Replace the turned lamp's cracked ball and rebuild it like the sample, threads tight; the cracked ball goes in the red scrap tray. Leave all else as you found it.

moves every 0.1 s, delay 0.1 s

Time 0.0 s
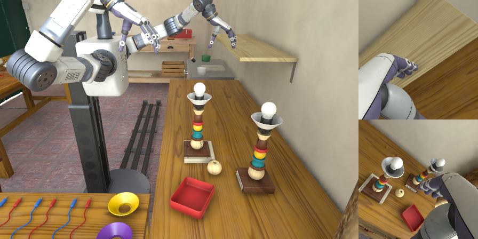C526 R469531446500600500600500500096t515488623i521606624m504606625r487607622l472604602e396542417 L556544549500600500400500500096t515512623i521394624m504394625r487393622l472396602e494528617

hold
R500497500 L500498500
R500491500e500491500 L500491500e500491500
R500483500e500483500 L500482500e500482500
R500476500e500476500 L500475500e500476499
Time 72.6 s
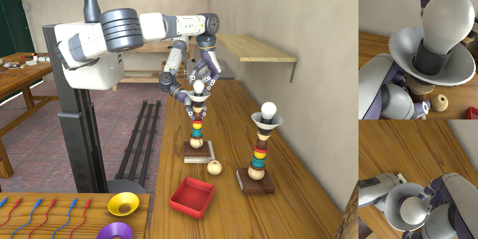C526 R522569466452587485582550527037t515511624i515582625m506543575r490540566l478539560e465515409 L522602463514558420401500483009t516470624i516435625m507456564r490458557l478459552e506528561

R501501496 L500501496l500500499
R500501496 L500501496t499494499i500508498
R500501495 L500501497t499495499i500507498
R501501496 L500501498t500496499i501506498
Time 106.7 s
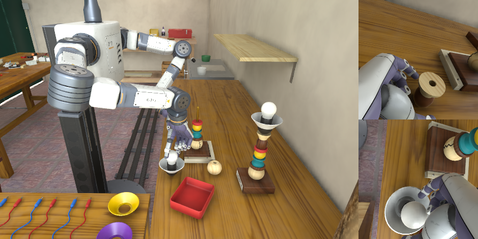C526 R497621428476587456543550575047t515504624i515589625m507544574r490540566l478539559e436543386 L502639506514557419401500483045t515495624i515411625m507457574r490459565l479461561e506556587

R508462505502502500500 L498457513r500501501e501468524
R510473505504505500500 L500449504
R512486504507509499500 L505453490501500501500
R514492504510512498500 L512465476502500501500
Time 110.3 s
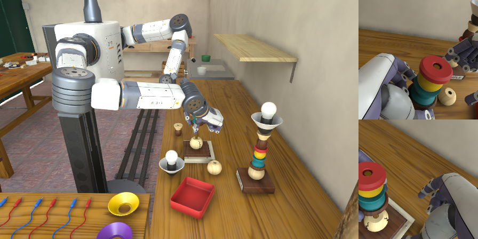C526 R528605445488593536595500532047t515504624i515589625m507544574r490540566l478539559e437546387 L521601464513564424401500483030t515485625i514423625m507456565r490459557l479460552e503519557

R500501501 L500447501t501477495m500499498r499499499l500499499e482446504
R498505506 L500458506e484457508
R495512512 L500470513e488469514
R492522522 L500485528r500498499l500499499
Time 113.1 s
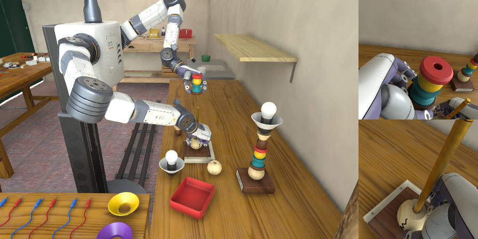C526 R522630463488593536595500532033t515513624i515578626m507544568r490540561l479540555e444554391 L522583492513564425401500483030t514485624i514423625m507455563r490457556l478458551e497497582

R500466500
R500453500m500500497r500501497l500500498
R500445501e493478494
R500443501m500500497l500501498e494477495
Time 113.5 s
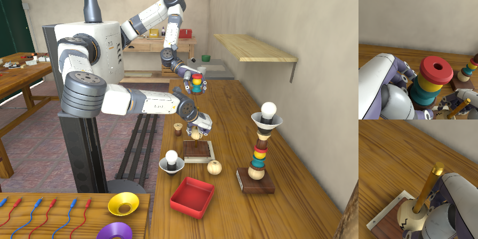C526 R522612463488593536595500532033t515513624i515578626m507544565r490541558l479540552e441548388 L522583492513564424401500483030t514485624i514423625m507455563r490457556l478458551e497497582

R500443501e496478497
R500442500m500501498r500501499l500501499
R499444500
R499448499
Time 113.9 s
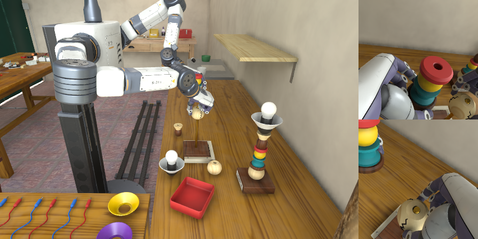C526 R522589463488593535595500532033t515513624i514578626m507545563r490541557l478541551e439539387 L522583492513564424401500483030t514485624i514423625m507455563r490457556l478458551e497497581

R499460493r499502499l500501500
R499475484
R497492468
R496506455500499500500
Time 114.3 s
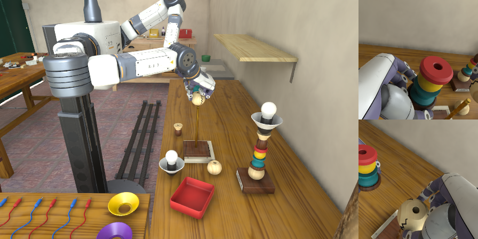C526 R521577456488593535595500532033t515513624i514578626m507545562r490543556l478542551e435537385 L522583492513564424401500483030t514485624i514423625m507455563r490457556l478458551e497497581

R495518449500497500500e475506492
R495524449500496500500
R496527451500495500500
R496529451499495501500
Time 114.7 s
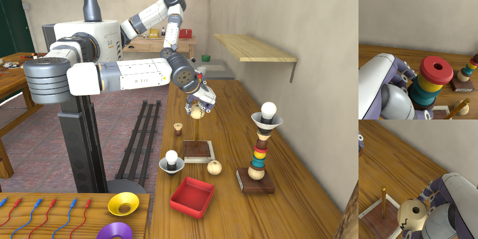C526 R519586436486593535593500537033t515513624i514578626m507545562r490543556l478542551e426540383 L522583492513564425401500483030t514485624i514423625m507455563r490457556l478458551e497497581

R495529450499495500500
R495529450500495500500
R495529450500495500500
R495528451499495500500
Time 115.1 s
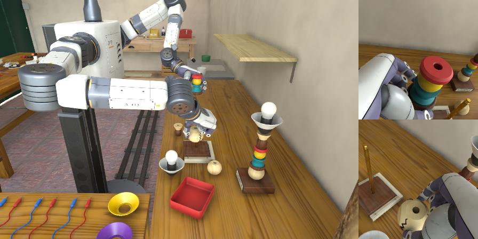C526 R517598415484593534590500543033t515513624i514578626m507545562r490543556l478542551e423544382 L522583492513564425401500483030t514485624i514423625m507455563r490457556l478458551e497497581

R496531452499494500500
R496534456499494500500e513509503
R497541467e514511504
R498547477e515516505
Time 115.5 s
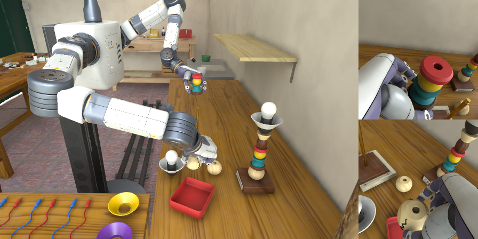C526 R515612397481593532587500549033t515513624i514578626m507545562r490543556l478542551e427548383 L522584492513564425401500483030t514485624i514423625m507455563r490457556l478458551e497497582

R499552489e515520507
R499550496e515521507
R500539500
R500527500
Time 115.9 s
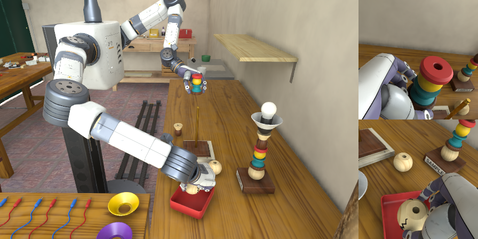C526 R514632394481593532587501549033t515513624i514578626m507545562r490543556l478542551e433556386 L522583492513564425401500483030t514485624i514423625m507455563r490457556l478458551e497497581

R500516500
R500511500
R500507500
hold
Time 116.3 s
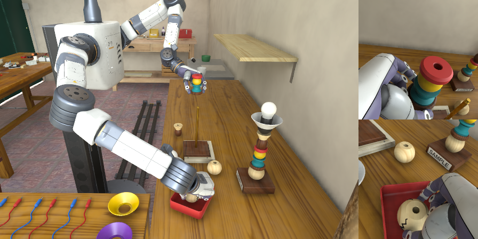C526 R514637395481593532587500549033t515513624i515578626m507545562r490543556l478542551e434559387 L522583492513564425401500483030t514485624i514423625m507455563r490457556l478458551e497497581

hold
Rt499508499i501492499
Rt500503500i501497500
Rt500499500i500501500
Rt500497500i499503500
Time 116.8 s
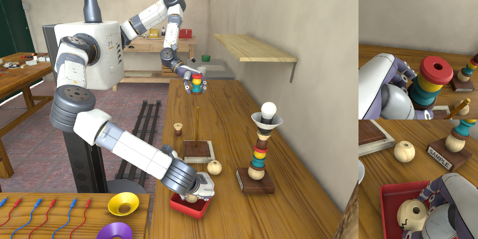C526 R514637394481593532587500549035t515512625i515579626m507545562r490543556l478542551e434559387 L522583492513564424401500483030t514485624i514423625m507455563r490457556l478458551e497497581

Rt500495500i499505500
Rt500489500i500513500m500499505r500498504l501498503
Rt500493500i501510500m500499506r500499503l500499503
Rm500500506r500498506l500499504
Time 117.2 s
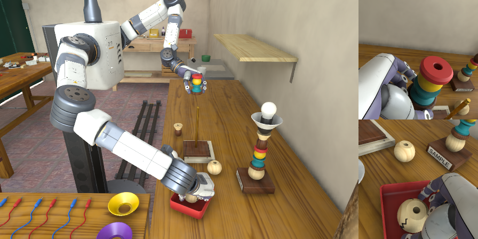C526 R514637394481593532587501549049t515503625i515590626m507544567r490542559l478541553e434559387 L522583492513564425401500483030t514485624i514423625m507455563r490457556l478458551e497497581

Rm500500506r500500504
Ri500499500m500500505r500500504
R500499500m500499504r500500502l501498503
R501492498r500500502
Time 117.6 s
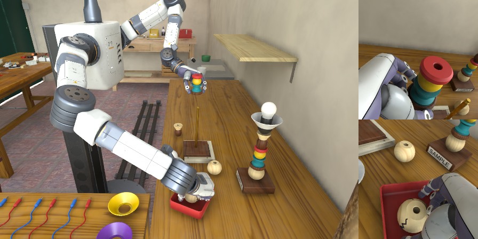C526 R514637395481593532587501549049t515503624i515590626m507544573r490541563l478540556e434559387 L522583492513564425401500483030t514485624i514423625m507455563r490457556l478458551e497497581

R504483495r500500502l501499503
R509471494
R513465497501500500500r500499501
R518472509503505501500e507489500
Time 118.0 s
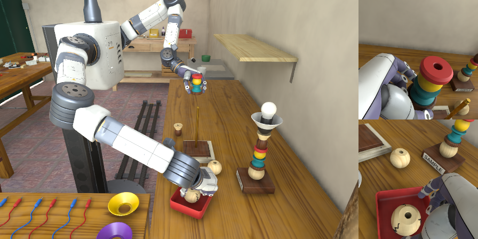C526 R518627393482593532587500549049t515503624i515590626m507543574r490541566l479539559e435556387 L522583492513564425401500483030t514485624i514423625m507455563r490457556l478458551e497497581

R522485522506510502500
R527496535507514503500
R530502543508515503500
R531505547508515502500
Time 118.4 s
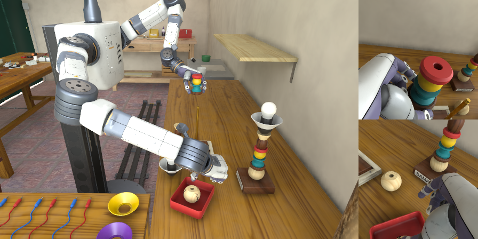C526 R528623406485589544594500534049t515503624i515590626m507543574r490540566l479539559e438555388 L522583492513564425401500483030t514485624i514423625m507455563r490457556l478458551e497497581

R529505545507514502500e514503507
R522503534506511502500e512500506
R515501523504508501500
R507501511
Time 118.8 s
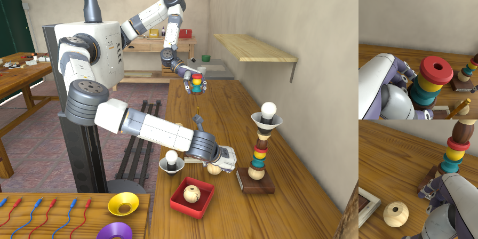C526 R538625420490584553598500518049t515503624i515590626m507543574r490540566l479539559e443556391 L522583492513564425401500483030t514485624i514423625m507455563r490457556l478458551e497497581

hold
hold
hold
hold
R500504503
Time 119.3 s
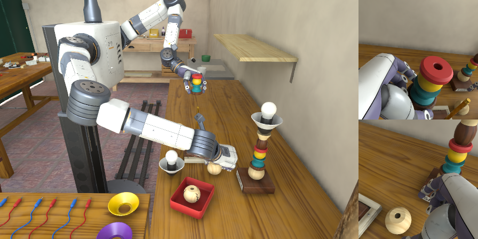C526 R539625421491584553599500517049t515503624i515590626m507543574r490540566l479539559e443556391 L522583492513564425401500483030t514485624i514423625m507455563r490457556l478458551e497497581

R499510506
R499516510
R498520512
R498521514
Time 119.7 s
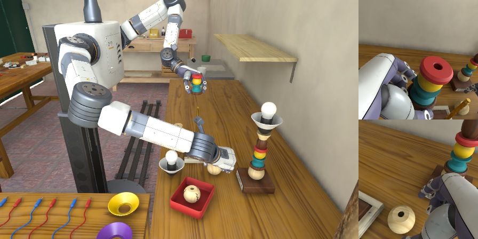C526 R538630425491584553599500517049t515503624i515590626m507543574r490540566l479539559e444559392 L522583492513564425401500483030t514485624i514423625m507455563r490457556l478458551e497497581

R498521513
R499517511
R499513508
R500507505
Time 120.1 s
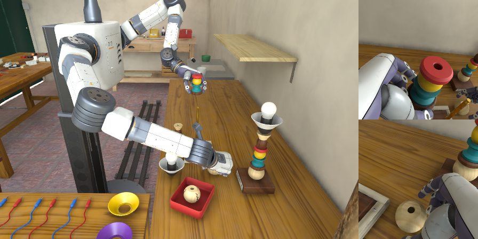C526 R538637430491584553599500517049t515503624i515590626m507543574r490540566l479539559e445563393 L522583492513564425401500483030t514485624i514423625m507455563r490457556l478458551e497497581

hold
hold
hold
Rt500511500i500489500
hold
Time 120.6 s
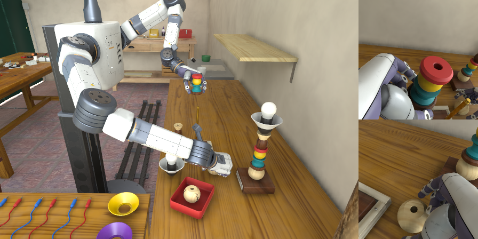C526 R538638430491584553599500517045t515505625i515587626m507543574r490540566l479539559e445563394 L522583492513564425401500483030t514485624i514423625m507455563r490457556l478458551e497497581

Rt500511500i500490500
Rt500503500i500495500
Rt500499500i500498500
Rt501504499i501494499m500500499r500500499l500501499
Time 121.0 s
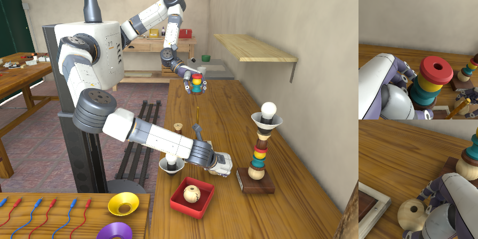C526 R538638430491584553599500517034t515512625i515579626m507543574r490540566l479539559e445563394 L522583492513564425401500483030t514485624i514423625m507455563r490457556l478458551e497497581

Rt501509499i501490498m500500497r500500497l501500497
Ri501491499l501500497
Rt500512499i501490499m500500497r500500497l501501497
Rm500500497r500500497l501501498
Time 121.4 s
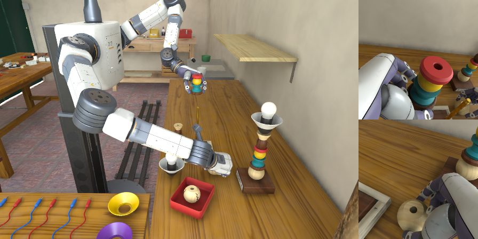C526 R538638430491584553599500517033t515513624i515577625m507543570r490540562l479540556e445563394 L522583492513564425401500483030t514485624i514423625m507455563r490457556l478458551e497497581

Rm500500497l500500498
Rm500500497r500500497l500500498
hold
Rt501511499m500500497r500501497l500501498
R500496500
R500489500
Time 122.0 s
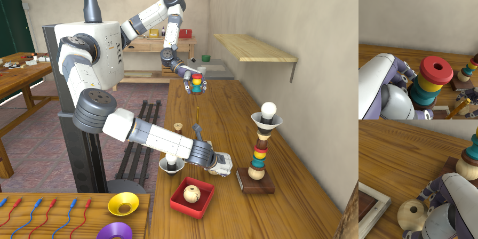C526 R538638430491584553599500517032t515513624i515578625m507543565r490541558l478541552e445563394 L522583492513564425401500483030t514485624i514423625m507455563r490457556l478458551e497497581

R499476501m500501498r500501499l500501499e497483493
R498461503e495476490
R498450505501499500500e491470489
R496446508501498500500m500501499r500501499
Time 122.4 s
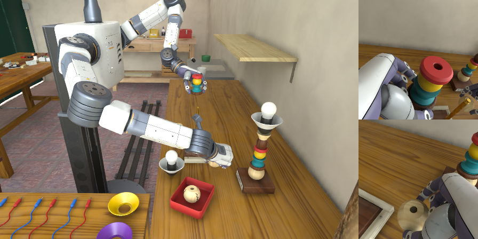C526 R537624431491584553598500517033t515513624i515578625m507544563r490542557l478542551e443554390 L522583492513564424401500483030t514485624i514423625m507455563r490457556l478458551e497497582

R494447512500496500500
R493447515500495500500
R492447518500494501500
R492449518500494501500e496479497
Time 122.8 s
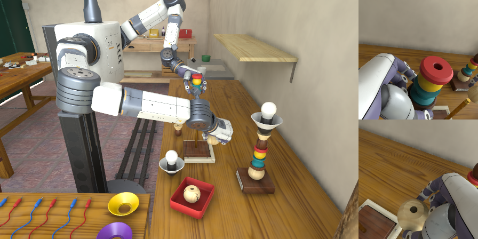C526 R534602437487584553597500523033t515513624i515578625m507545563r490542556l478542551e439545387 L522583492513564424401500483030t514485624i514423625m507455563r490457556l478458551e497497582

R491449520500494500500e497480497
R490450521501494500500e497481499
R488459525501495500500e497485499
R484470533e496486499
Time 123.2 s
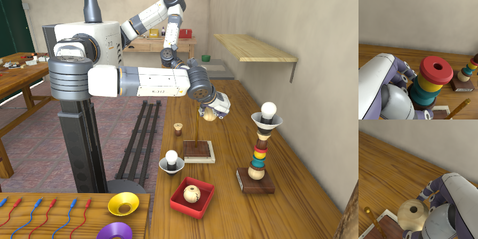C526 R530582446484584552595500531033t515513624i515578625m507545563r490542556l478542551e438537386 L522583492513564424401500483030t514485624i514423625m507455563r490457556l478458551e497497582

R482484537
R481494538500499501500
R485502531
R490507520
